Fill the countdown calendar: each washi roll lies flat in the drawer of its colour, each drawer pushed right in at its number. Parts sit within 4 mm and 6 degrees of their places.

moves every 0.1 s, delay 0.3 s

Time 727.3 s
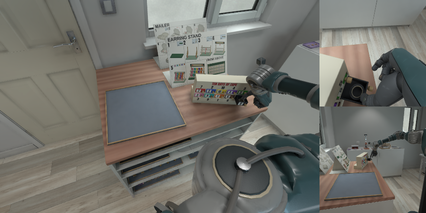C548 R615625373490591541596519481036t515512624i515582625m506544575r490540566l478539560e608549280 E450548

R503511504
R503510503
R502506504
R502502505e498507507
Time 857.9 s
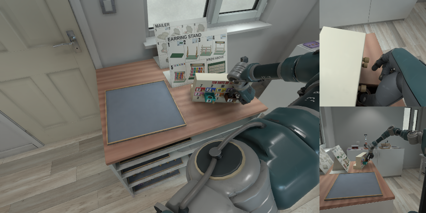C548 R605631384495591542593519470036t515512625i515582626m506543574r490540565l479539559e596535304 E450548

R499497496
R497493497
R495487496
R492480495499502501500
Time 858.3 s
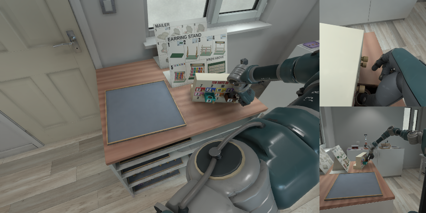C548 R605633383495591542593519470036t515512625i515582626m506543574r490540565l479539559e596535304 E450548

R491476495498504503500e504497491
R490478496498506505500
R492481498498506505500
R495489499499504503500
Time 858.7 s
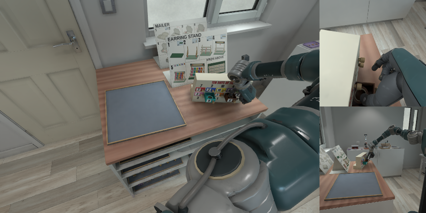C548 R603626381495591541593520468036t515512625i515582626m506543574r490540565l479539559e596533302 E450548

hold
hold
R500497498500502502500t500498500i500502500
R500495496500506504500t500492500i500508500
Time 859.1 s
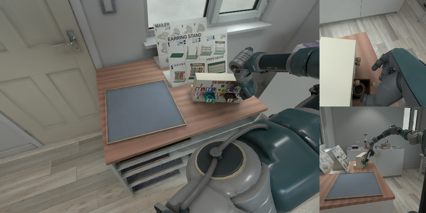C548 R601620381493592539589524461036t515512625i515582626m506543574r490540565l479539559e598531299 E450548

R501491493501510507500t500487500i500513500
R501489491501513509500t500485500i500515500
R502487490501515510500
R501487490502516510500
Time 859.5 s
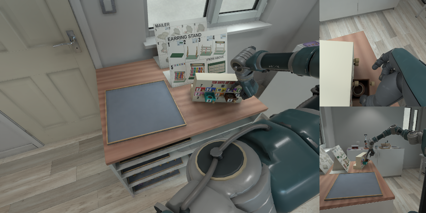C548 R601619380491591540586527456044t515507625i515587626m506543574r490540565l479539559e598531299 E450548

R501487491503516510500e506504490
R500488493503516510500
R499489495504516509500
R496491498504515509500
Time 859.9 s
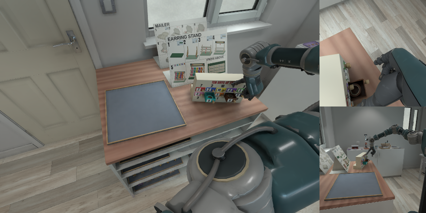C548 R602614376488589545569540440063t515494625i515600626m506543574r490540565l479539559e600530294 E450548

R494494502505515509500
R494498505506516508500
R493503508506516507500
R493506509506516507500
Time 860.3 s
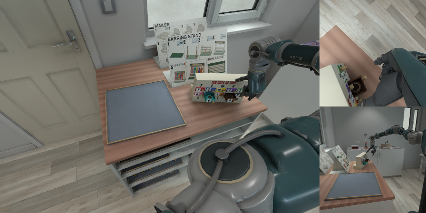C548 R601609375487584553548552429063t515494625i515600626m506543574r490540565l479539559e602531290 E450548

R492507509507515507500e502512503
R493507508508515506500
R493508508508515506500
R493508508507515505500
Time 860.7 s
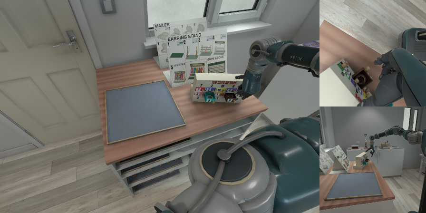C548 R599611379492578562524562426063t515494625i515600626m506543574r490540565l479539559e602533290 E450548

R495506506506512504500
R496503504504508503500
R498501501
R498500500501501500500
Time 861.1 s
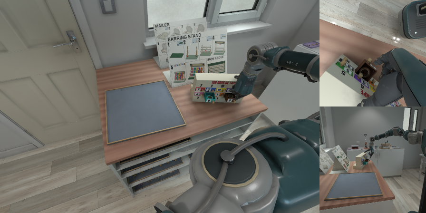C548 R597614383501570571503571430063t515494625i515600626m506543574r490540565l479539559e603536290 E450548

hold
hold
R500503499
R500507499501500500500
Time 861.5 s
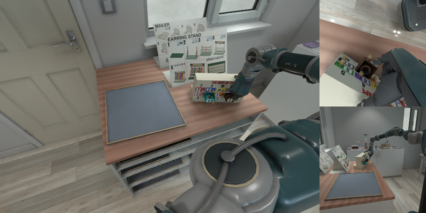C548 R596614384503568573498573432063t515494625i515600626m506543574r490540565l479539559e603537290 E450548

R499511499503500500500
R499512499504500500500
R499513498504500500500
R499514498504500500500t500505501
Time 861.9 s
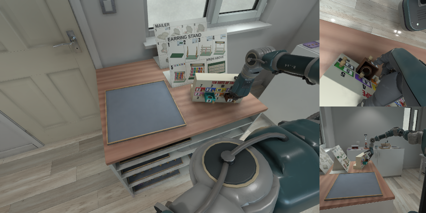C548 R597617384503567574498574433063t515494625i515600626m506543574r490540565l479539559e603537290 E450548

R499513499504500499500t500509502
R498510499503500499500t500514504
R498506500502500500500t501519505
R499503501502500500500t500522505e501505500
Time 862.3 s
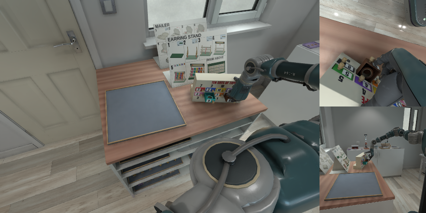C548 R597621384503561579498579439075t514482621i515600626m506543574r490540565l479539559e604538289 E450548

R499501501502500500500t500525506e501505500
R499501501501500500500t500525505e501504499
R499502501501500500500t501526504i501496500
R498502501502500500500t501527504i500495501
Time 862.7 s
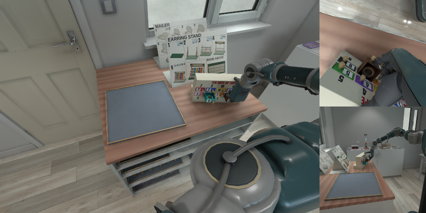C548 R597621385504555583498583445074t515484621i515602625m506543574r490540565l479539559e605538288 E450548

Rt501527504i500493502
Rt501526503i500491502
R499504499i501489503
Rt501527504i501488503
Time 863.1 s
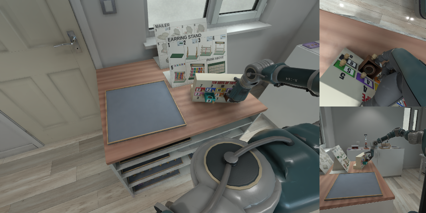C548 R597620386503552585498585448071t515489623i515606623m506543574r490540565l479539559e605539286 E450548

Ri500488503
Rt500527504i500488503
Ri500488503
R499504500t500528504i501488503
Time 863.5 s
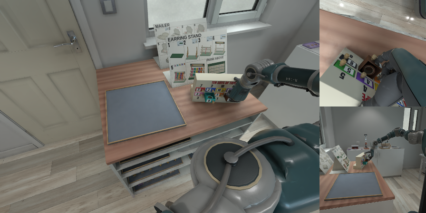C548 R597620386503553585498585447070t515489623i515603624m506543574r490540565l479539559e606539286 E450548

R499504501502500499500i501488503
R499505502503500499500i501487503
R499505502504500500500t500527504
R498505502503500500500i501486503
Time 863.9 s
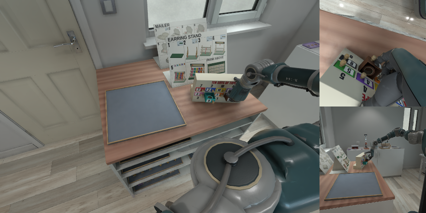C548 R597620386503553585498585447069t515489623i515602625m506543574r490540565l479539559e605539286 E450548

Ri501486503
hold
Ri501486503
hold
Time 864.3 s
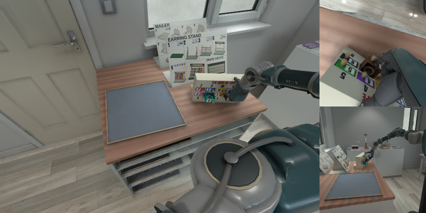C548 R597620387504549587498587451068t515489623i515601625m506543574r490540565l479539559e606539286 E450548

R499504501501500500500i501486503
R499504502503500499500t500528504
R499504502503500499500i501485502
R498505502503500500500t501528503
R498505502503500500500
Rt501529503
hold
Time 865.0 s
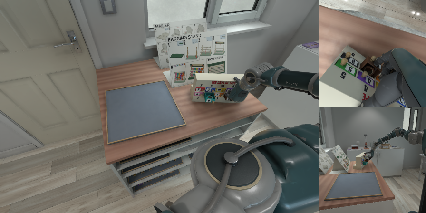C548 R597620387504546589498589454067t514490624i515600625m506543574r490540565l479539559e606539285 E450548

Ri501486503
Rt501530503
R499504501501500499500t500529503i501485503
R499504501502500499500
R499505501503500500500
R499505501503500500500
